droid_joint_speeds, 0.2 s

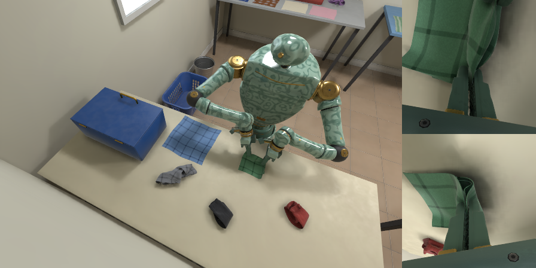R joints 92 30 -94 124 -148 76 -17, 462 1 41, 31 42 -85, -94 0 -35, 3. L joints 69 34 -68 126 87 -116 26, 472 92 22, 33 -14 -93, -94 0 -33, 4. Torso joints 202. Base. Camera 1031 -47 960, -51 -23 -83, -42 91 1

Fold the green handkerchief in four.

[-0.06, 0.01, -0.05, 0.06, -0.12, 0.01, 0.07, 0.80, 0.01, 0.02, -0.05, 0.14, 0.03, -0.06, 0.16, 0.79, 0.000, 0.000, 0.000, 0.00]
